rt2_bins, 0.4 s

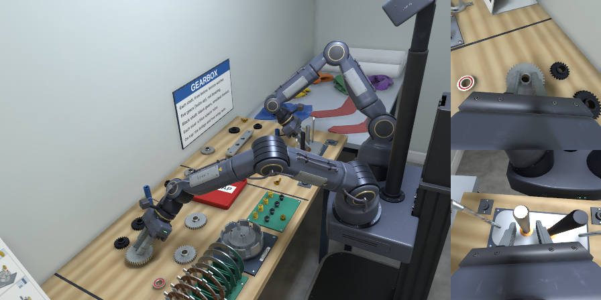R 339 -125 65, -64 -12 -76, -18 98 0, 42. L 607 644 40, 38 64 -67, 86 -51 0, 25. Base. Camera -96 1165 860, 47 -71 -52, -86 -51 -9

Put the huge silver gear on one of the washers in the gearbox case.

0 130 126 190 129 125 152 158 115 58 152 128 128 102 255 128 128 128
